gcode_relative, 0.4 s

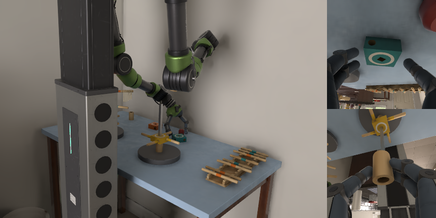R 338 32 339, -53 5 -85, -8 -100 0, 24, tips 0 -21 145, 12 21 146, -12 20 146. L 482 142 42, -18 -50 -85, 94 -33 0, 73, tips 0 46 145, 12 -45 147, -12 -44 146. Base. Camera -593 -967 582, 63 73 -26, 76 -65 4

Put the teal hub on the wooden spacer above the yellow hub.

T1 G91 G1 X0.0 Y0.0 Z0.0 A0.0 B0.0 C0.0 S9.1
T2 G91 G1 X-3.2 Y-8.8 Z-15.0 A0.0 B0.0 C0.0 S68.4
T2 M100 (thumb) 0.0 -0.8 -0.1
T2 M100 (index) 0.0 2.9 0.0
T2 M100 (middle) 0.0 0.3 0.0
